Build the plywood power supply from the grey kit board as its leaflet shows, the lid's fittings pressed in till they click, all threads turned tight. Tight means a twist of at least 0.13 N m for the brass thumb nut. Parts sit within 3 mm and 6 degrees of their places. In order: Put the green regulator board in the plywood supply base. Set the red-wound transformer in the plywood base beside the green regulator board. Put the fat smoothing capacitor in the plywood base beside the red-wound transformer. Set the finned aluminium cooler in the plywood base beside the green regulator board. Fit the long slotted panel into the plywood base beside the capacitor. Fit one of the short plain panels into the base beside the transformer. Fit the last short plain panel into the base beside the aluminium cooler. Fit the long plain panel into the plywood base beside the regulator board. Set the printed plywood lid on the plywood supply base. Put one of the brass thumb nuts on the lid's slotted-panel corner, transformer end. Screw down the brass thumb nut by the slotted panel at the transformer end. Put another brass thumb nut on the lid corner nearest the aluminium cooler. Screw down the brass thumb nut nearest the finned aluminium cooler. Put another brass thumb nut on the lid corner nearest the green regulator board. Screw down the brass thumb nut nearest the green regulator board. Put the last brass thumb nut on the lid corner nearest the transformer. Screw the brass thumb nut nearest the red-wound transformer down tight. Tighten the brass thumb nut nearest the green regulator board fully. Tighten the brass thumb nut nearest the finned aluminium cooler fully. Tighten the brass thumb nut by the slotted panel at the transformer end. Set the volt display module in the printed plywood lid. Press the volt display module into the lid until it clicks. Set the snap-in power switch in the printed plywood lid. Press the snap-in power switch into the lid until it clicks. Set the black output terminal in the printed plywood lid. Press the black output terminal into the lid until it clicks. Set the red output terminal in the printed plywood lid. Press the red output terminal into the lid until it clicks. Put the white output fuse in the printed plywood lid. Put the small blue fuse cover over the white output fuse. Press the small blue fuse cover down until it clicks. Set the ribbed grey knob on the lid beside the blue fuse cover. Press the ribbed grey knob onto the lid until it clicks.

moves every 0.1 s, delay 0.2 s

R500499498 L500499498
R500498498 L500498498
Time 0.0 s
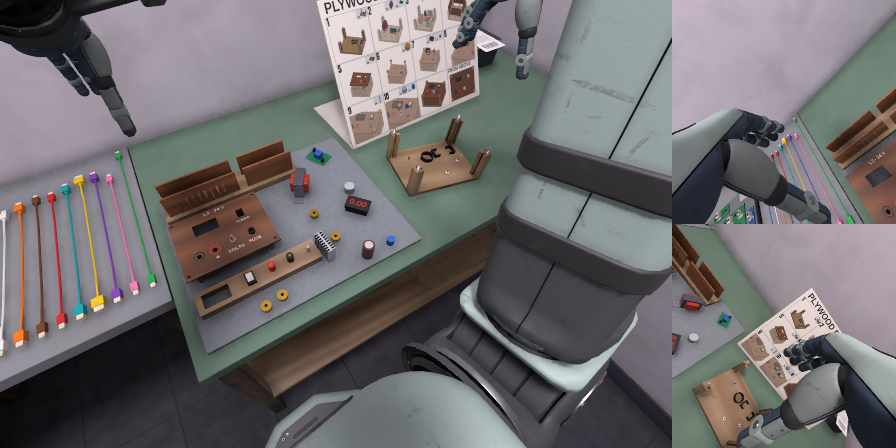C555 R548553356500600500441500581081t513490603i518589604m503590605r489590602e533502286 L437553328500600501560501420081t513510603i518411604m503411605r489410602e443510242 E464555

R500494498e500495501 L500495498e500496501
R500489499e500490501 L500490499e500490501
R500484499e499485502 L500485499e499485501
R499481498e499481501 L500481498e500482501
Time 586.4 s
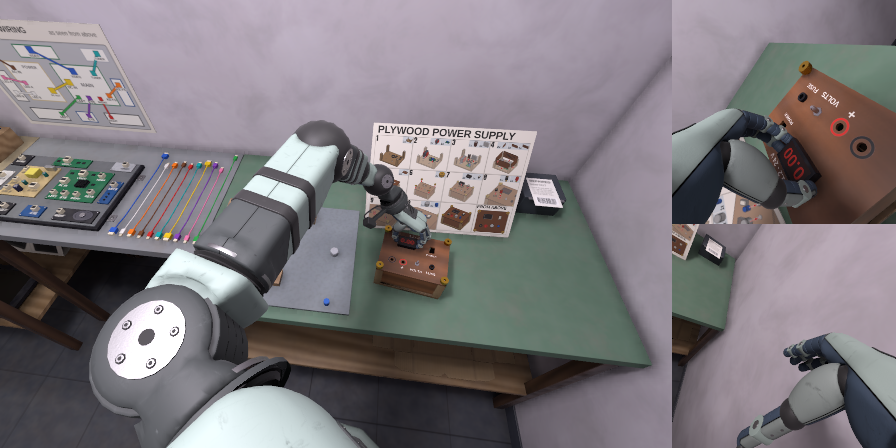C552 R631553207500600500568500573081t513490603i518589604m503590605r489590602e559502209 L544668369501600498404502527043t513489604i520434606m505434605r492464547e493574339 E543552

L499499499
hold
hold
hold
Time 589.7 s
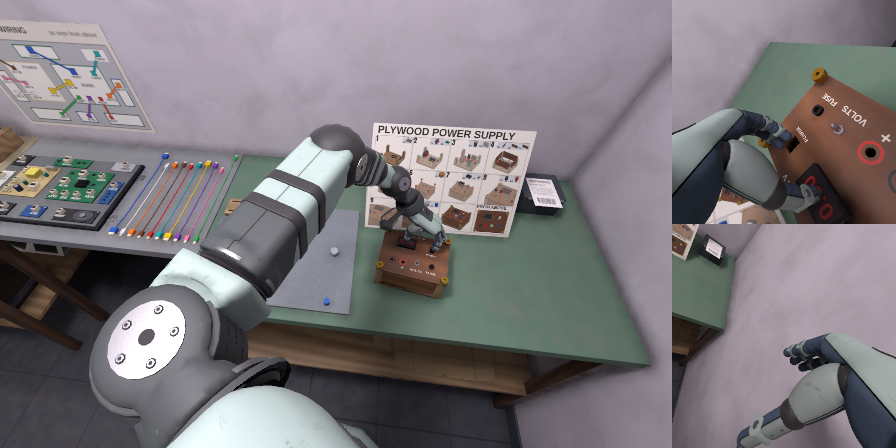C552 R631554207500600500568500573081t513490603i518589604m503590605r489590602e559502209 L553666367500600500404500527054t513494604i520427606m505427605r492466555e498574337 E543552

hold
L495511500
hold
Lt498500501
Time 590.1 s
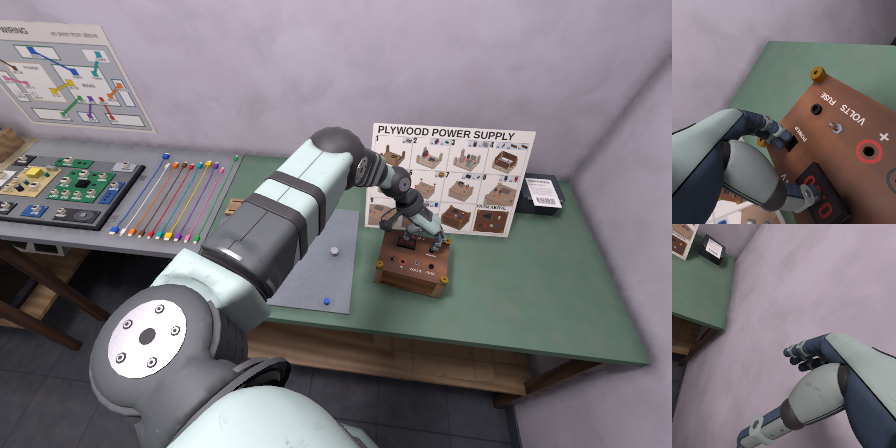C552 R631554207500600501568500573081t513490603i518589604m503590605r489590602e560503210 L552667368499600501404499527054t513494604i520427606m505427605r492466555e498575338 E543552

L495510499
L496507499
L497502499
L499493499
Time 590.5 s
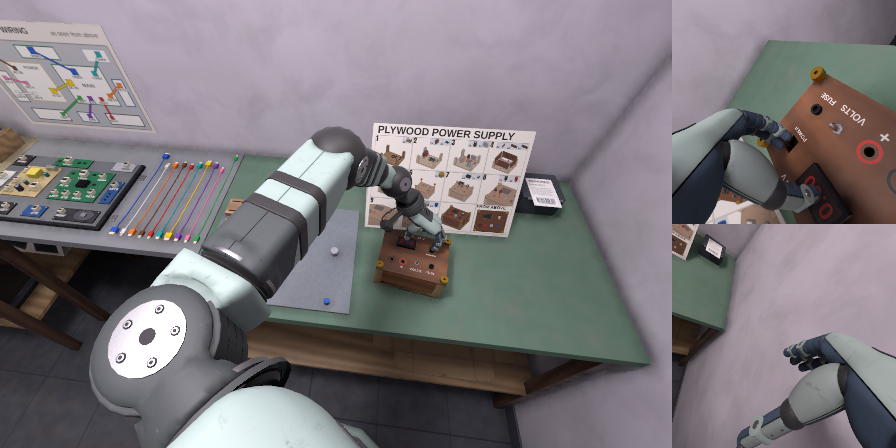C552 R631554207500600501568500573081t513490603i518589604m503590605r489590602e560503210 L553667368499600501404498527054t513494605i520427606m505427605r492466555e498574338 E543552

L500485499
L500483499
L499488497t501500500
L499493498
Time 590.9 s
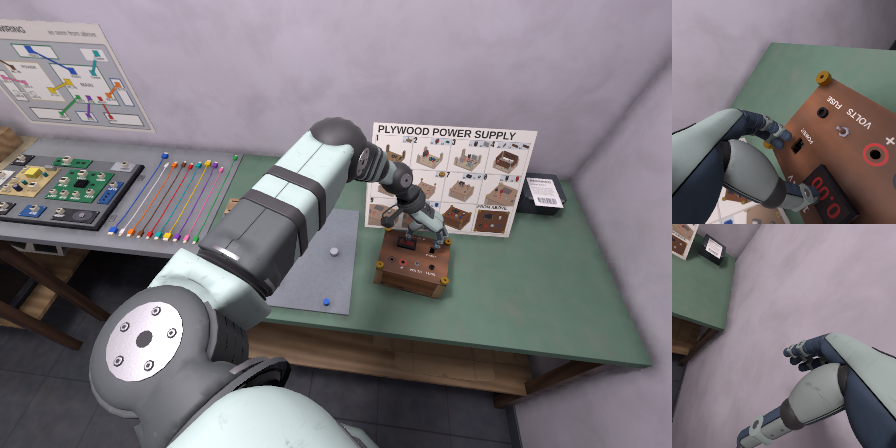C552 R631553207500600500568500573081t513490603i518589604m503590605r489590602e559502208 L552663366499600500404499527054t512494605i520427606m505427605r492466555e498571336 E543552

hold
hold
hold
hold
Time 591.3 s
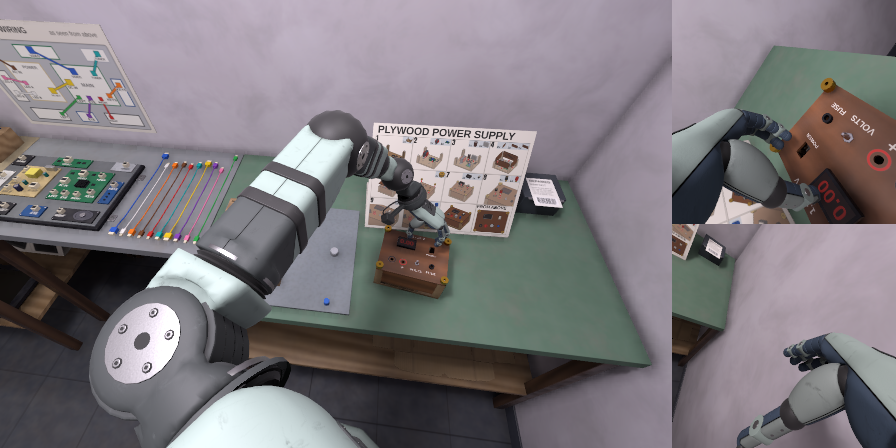C552 R631553207500600500568500573081t513490603i518589604m503590605r489590602e559502209 L553661367500600500404500527054t513494605i520427606m505427605r492466555e498568336 E543552

hold
Lt500501500i499498500m500502499
Lt500506500i498493500m499516493
Lt500512499i495488499m499531479
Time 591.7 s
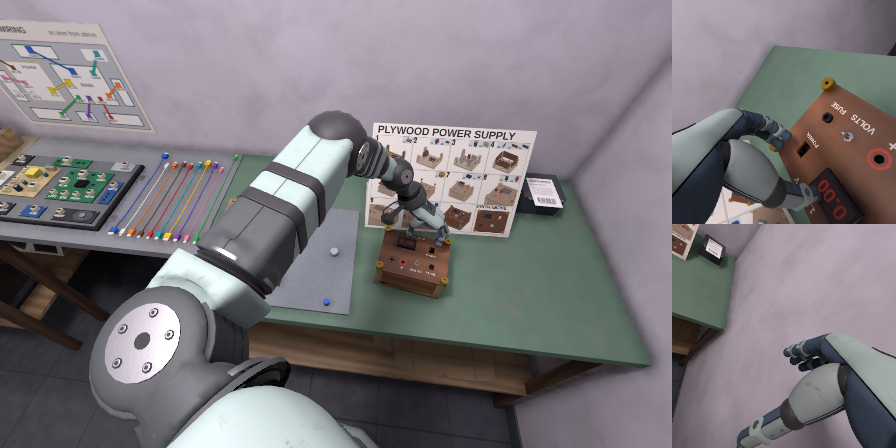C552 R631553207500600500568500573081t513490603i518589604m503590605r489590602e559502209 L553661366500600500404500527054t513494605i520427606m505427605r492466555e498568336 E543552

L499500499t500515498i494486498m500532466
Lt500512498m500520465
Li498495499m500507480
Li499499500m501502492
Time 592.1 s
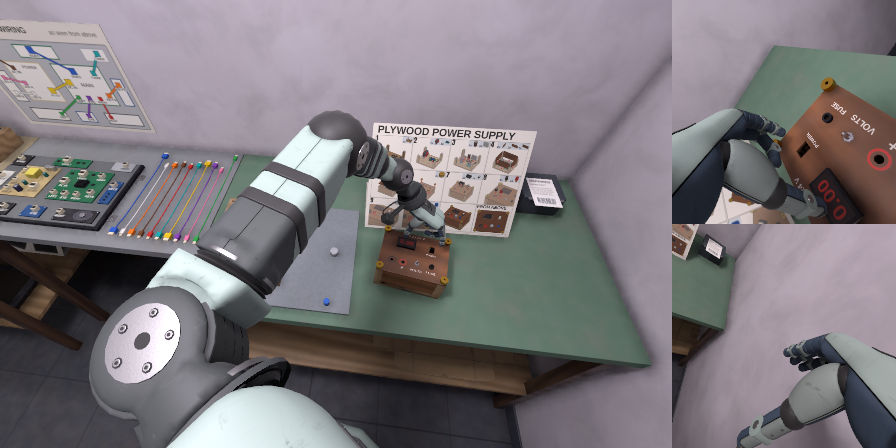C552 R631553207500600500568500573081t513490603i518589604m503590605r489590602e559502209 L553661366500600500404500527056t512506604i515414605m504460579r492466555e498568336 E543552

Lm500500496
Lt500494501i499501500
L497498499500499500500t500491501i499504501
L492497499500497500500t500488501i499507501
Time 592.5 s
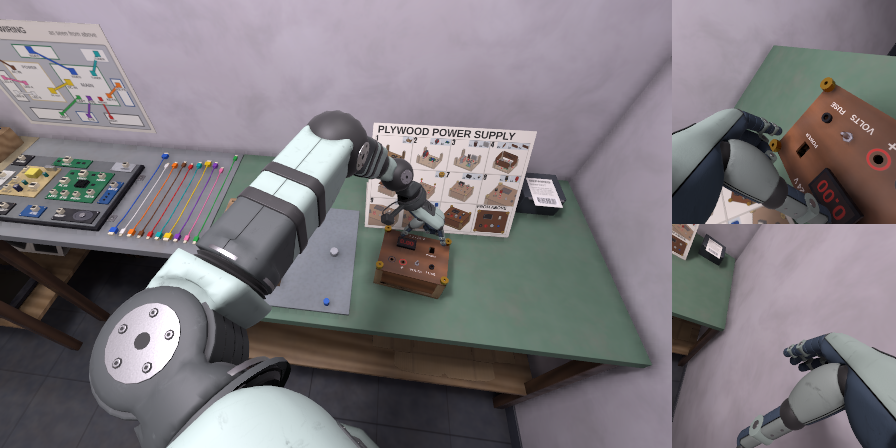C552 R631553207500600500568500573081t513490603i518589604m503590605r489590602e559502209 L553661366500600500404500527061t512511603i513411604m505464564r492466555e498568336 E543552

L476496497500491500500t500489500i500509501
L458496496500484500500t500489500i500511500
L445497495500478500500t500489500i500511500
L438498494500476500500t500488500i500511500
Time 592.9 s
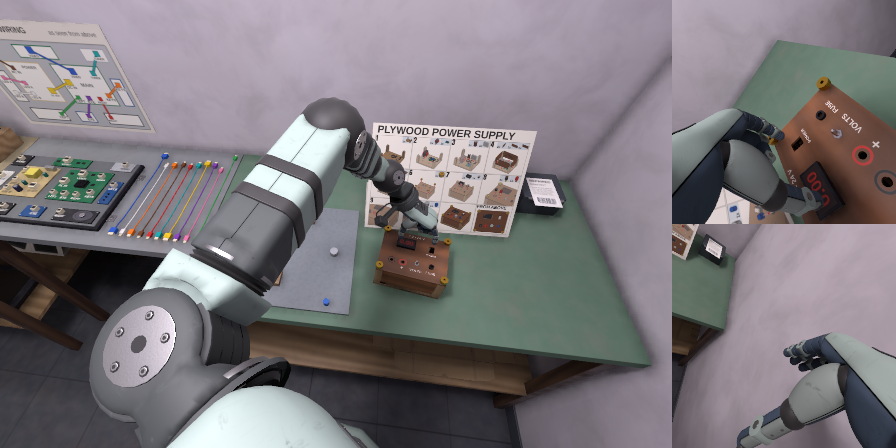C552 R630554207500600500568500573081t513490603i518589604m503590605r489590602e559502208 L546660366500600500402500518043t513497604i512420605m505463562r492466555e496564336 E543552

L435499494500475501500t500493500i500511500
L436499494500474501500
L436499494500474501500t500499500i500505500
L436500495500474500500t500498500i500504500
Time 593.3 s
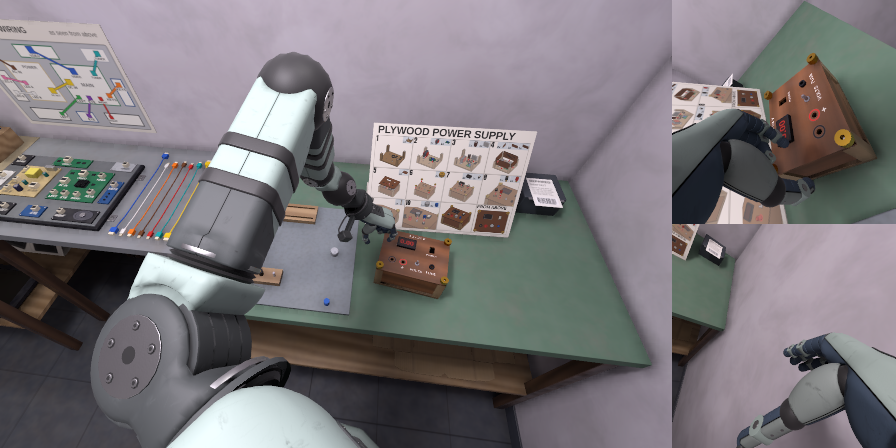C552 R631553207500600500568500573081t513490603i518589604m503590605r489590602e559502209 L521660364500600500402500482025t512486604i513434605m505463562r492466555e486551338 E543552

L434500494500474500500t500497500
L432499494500473500500t500497500i500504500
L433499494500473501500t500501500i500500501
L435499494500474501500t500499500i500501500
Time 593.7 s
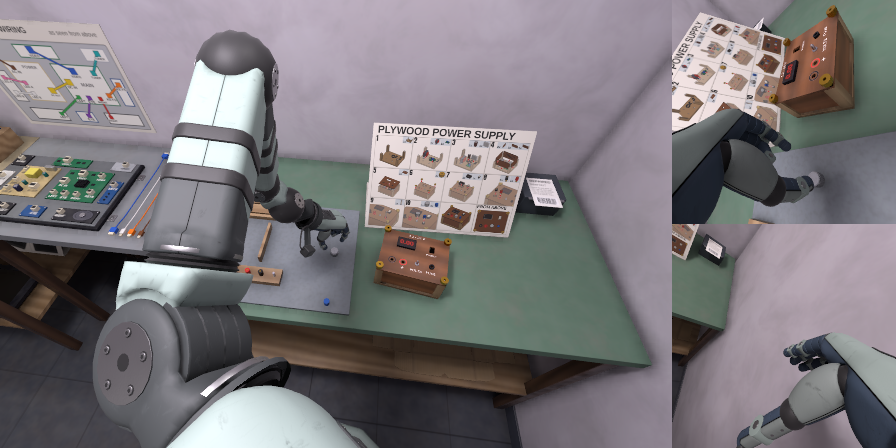C552 R631553207500600500568500573081t513490603i518589604m503590605r489590602e559502209 L493660361500600500416500446021t513484604i513438605m505463562r492466555e471546339 E543552

L436499495500474500500
L438499495500475500500
L437499495500474501500
L437499494500474501500
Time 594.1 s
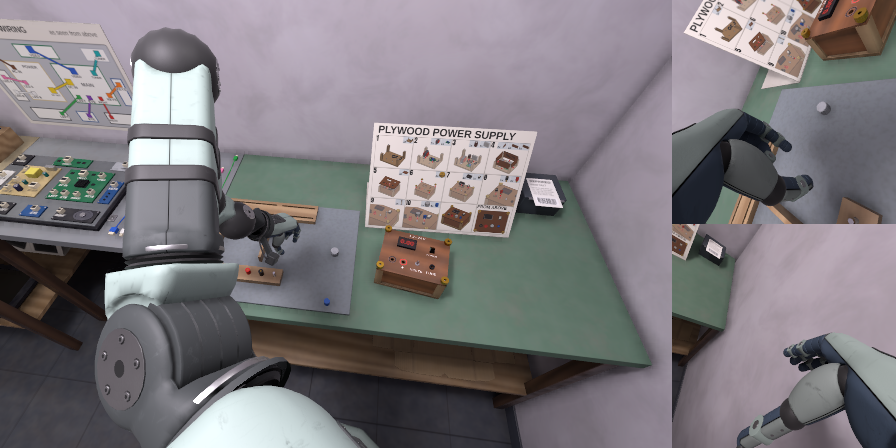C552 R631553207500600500568500573081t513490603i518589604m503590605r489590602e560503209 L466659359500600499443500418019t513483604i513439605m505463562r492466555e454545338 E543552

L439499494500475500500
L444499495501477500500
L458499497501483501500
L477500498500491501500
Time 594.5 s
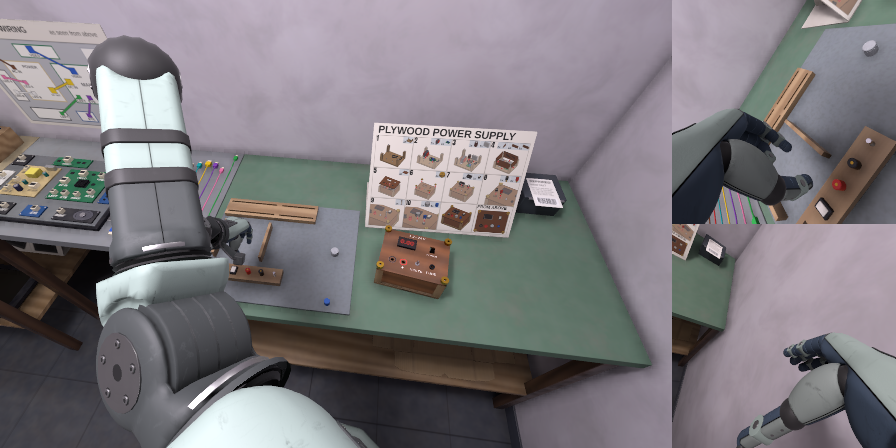C552 R631553207500600500568500573081t513490603i518589604m503590605r489590602e560503209 L440659356500600499476499403019t513483604i513439605m505463562r492466555e443546336 E543552

L491500498
L498499498500499500500
hold
hold
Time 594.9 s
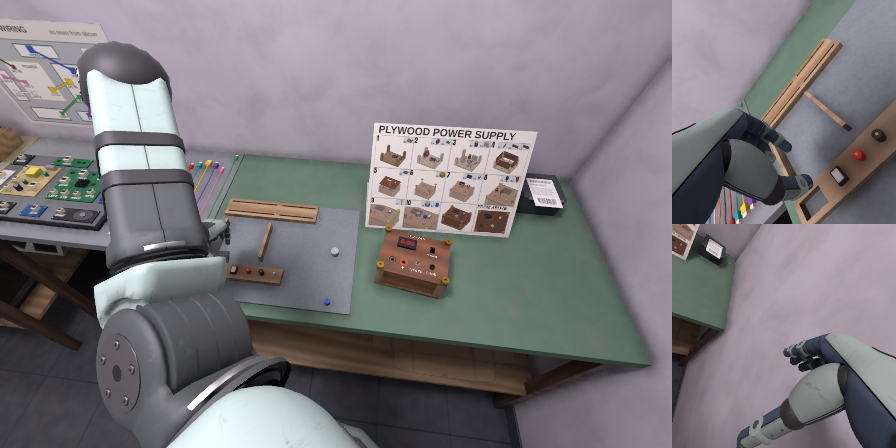C552 R631553207500600500568500573081t513490603i518589604m503590605r489590602e560503209 L431659355500600499489499401019t513483604i513439605m505463562r492466555e440547335 E543552

hold
hold
hold
hold
L501499499
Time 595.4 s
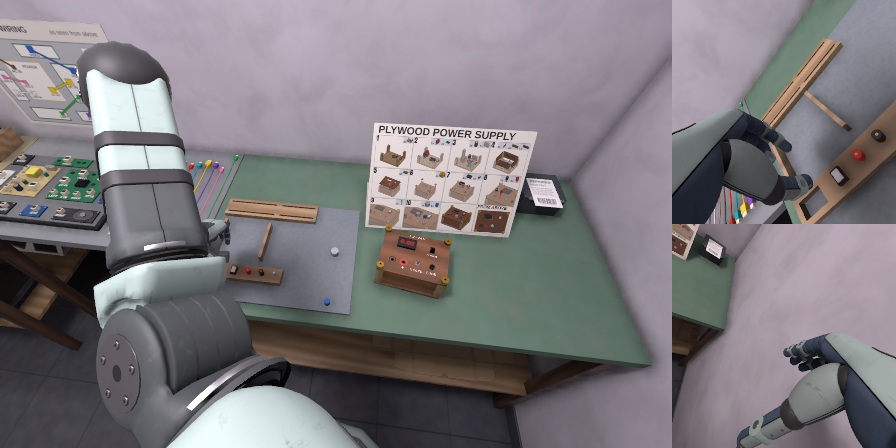C552 R631553207500600500568500573081t513490603i518589604m503590605r489590602e560503209 L431659355500600499489499401019t513483604i513439605m505463562r492466555e440547335 E543552

hold
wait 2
L499504499
L499509498
L499519498
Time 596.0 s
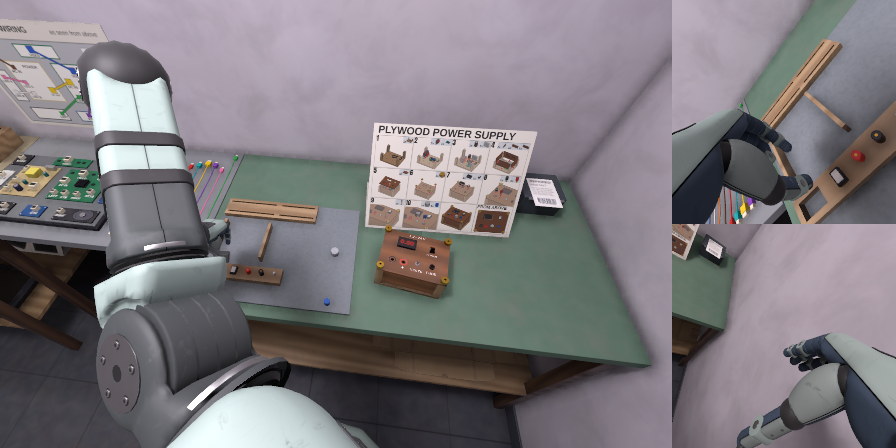C552 R631553207500600500568500573081t513490603i518589604m503590605r489590602e560503209 L431659355500600499489499401019t513483604i513439605m505463562r492466555e440547335 E543552

L499529498501499500500
L499533498
L499532498
L499529498
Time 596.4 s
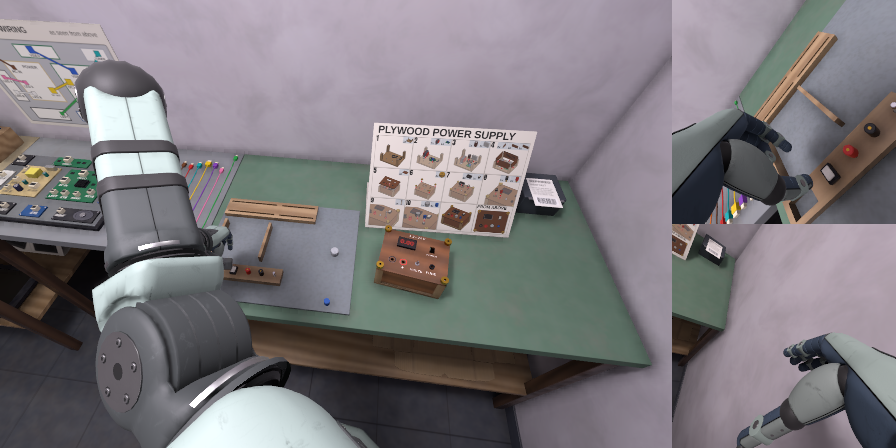C552 R631553207500600500568500573081t513490603i518589604m503590605r489590602e560503209 L431667355500600500489500401019t513483604i513439605m505463562r492466555e434554336 E543552

L499523498
L500515499
L500509499
hold
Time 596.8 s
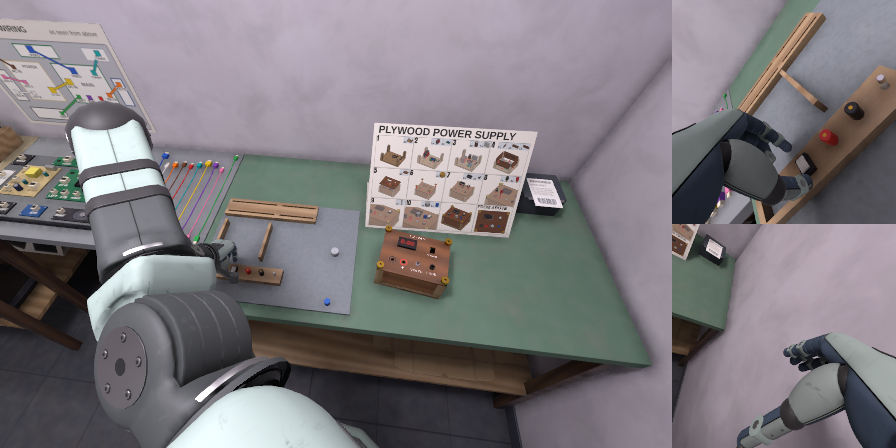C552 R631553207500600500568500573081t513490603i518589604m503590605r489590602e560503209 L431680354500600500490500401019t513483604i513439605m505463562r492466555e426565333 E543552

hold
L501499499
hold
Lt500499500i500501500
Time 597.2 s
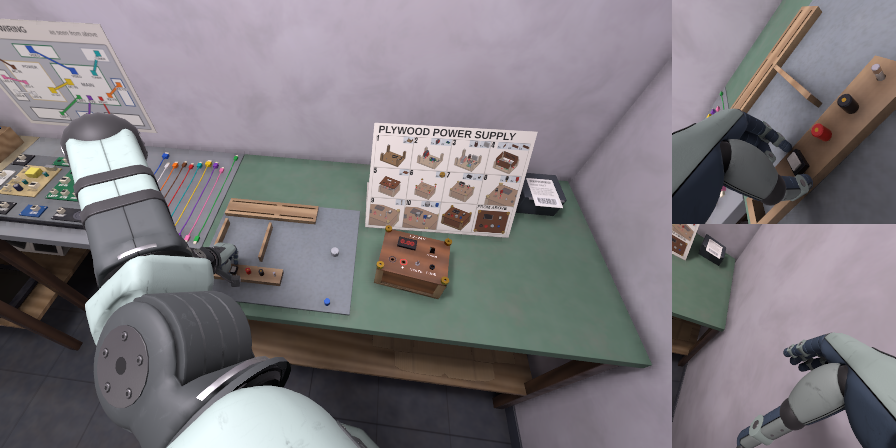C552 R631553207500600500568500573081t513490603i518589604m503590605r489590602e560503209 L431682355500600500490500401019t513483604i513439605m505463562r492466555e424567332 E543552

Lt500495500i500504500
hold
Li500505500
Lt500496500i500505500
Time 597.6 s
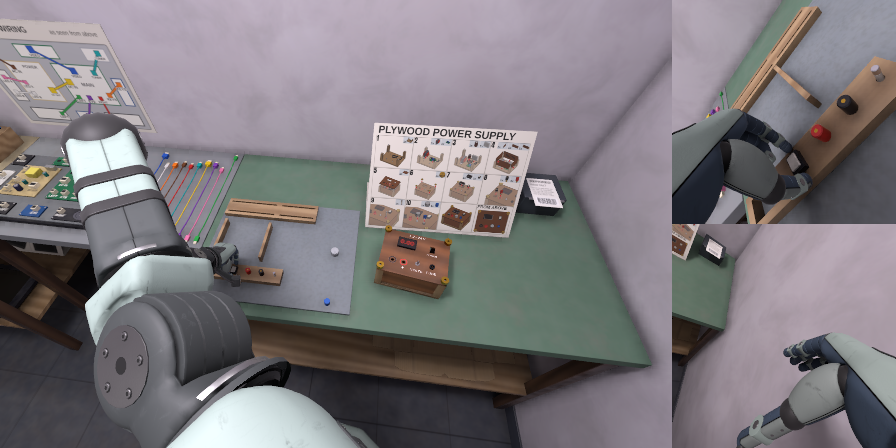C552 R631553207500600500568500573081t513490603i518589604m503590605r489590602e560503209 L431682355500600500490500401016t513480604i513441605m505463562r492466555e424567332 E543552

Lt500496500i499500500
Lt500501500i500501500
Lt500497499i500506499r500500499
Lt500493498i501510498m500500497r500500498
